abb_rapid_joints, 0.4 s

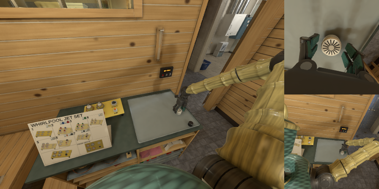R joints 145 62 -5 110 -77 -43 27, 564 -590 44, 0 1 -100, -9 -100 -1, 79. Torso joints 714. Base. Head -22 40. Camera 129 -33 753, 71 -28 -64, -37 -93 0
MoveAbsJ [145.1,61.8,-5.2,109.5,-76.8,-43.0,26.9], vmax, fine, tool0;
g_MoveTo 79.0;
Set_torso [714.3];
Set_base [0.0,0.0,0.0];
Set_head [-21.7,40.0];

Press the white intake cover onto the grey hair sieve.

MoveAbsJ [144.4,61.7,-4.9,109.4,-77.0,-42.5,27.1], vmax, fine, tool0;
Set_base [0.0,0.1,0.0];
Set_head [-21.6,40.0];
